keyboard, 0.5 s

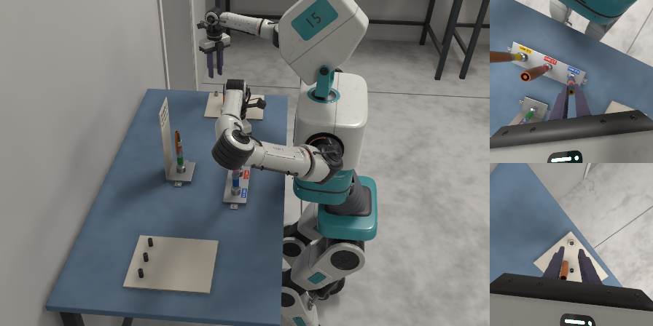R -117 1048 1953, 0 100 0, 79 0 61, 35. L -19 1004 1289, 0 100 0, 45 0 -90, 15. Base. Camera 2008, 1 62 78, 100 -1 0

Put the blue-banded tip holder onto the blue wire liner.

L> f5 x15
